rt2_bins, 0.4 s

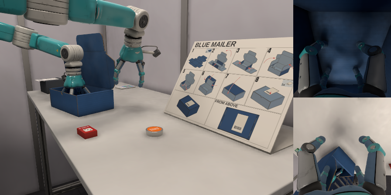R 632 -168 139, 5 38 -93, -96 -24 -15, 106, tips 0 -60 123, 60 0 124, 0 60 123, -60 0 123. L 483 36 15, 0 0 -100, 52 86 0, 91, tips 0 52 123, 52 0 123, 0 -52 123, -52 0 123. Base. Camera 247 -930 244, 50 84 -21, 85 -52 -2

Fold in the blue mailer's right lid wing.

0 93 126 117 126 135 128 41 128 128 128 128 128 128 128 128 128 128 128 128 128 128 127 128 128 128 70 128 128 128 128 128 128 128 128 128 128 128 128 128 128 128
